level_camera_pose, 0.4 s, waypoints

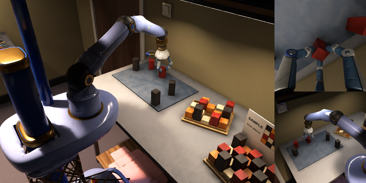R 150 743 1341, 8 99 11, 52 -14 84, 37, tips 0 -25 145, 25 12 146, -25 12 146. Base. Camera 817, -1 57 82, 100 2 0
R537686585508599511552486584037t500500500i500500500m500500500 B500500500

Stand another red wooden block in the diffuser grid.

R539679583508599511552486584022t500507498i487495495m514494495
